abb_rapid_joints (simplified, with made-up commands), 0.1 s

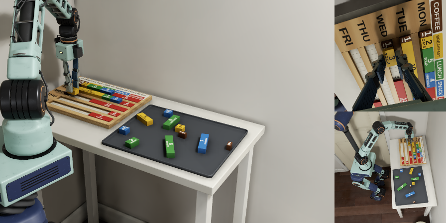R joints -48 43 -10 83 9 55 113, 456 382 62, -1 0 -100, 98 22 -1, 25. Torso joints 303. Base. Camera -548 -1069 845, 65 60 -46, 69 -73 1
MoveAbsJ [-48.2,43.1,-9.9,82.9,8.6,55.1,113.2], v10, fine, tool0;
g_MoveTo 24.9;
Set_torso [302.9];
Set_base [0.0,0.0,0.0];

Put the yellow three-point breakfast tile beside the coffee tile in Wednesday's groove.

MoveAbsJ [-48.2,43.9,-9.7,83.4,8.8,53.8,113.1], v80, fine, tool0;
g_MoveTo 14.1;
Set_base [-0.2,0.0,0.0];
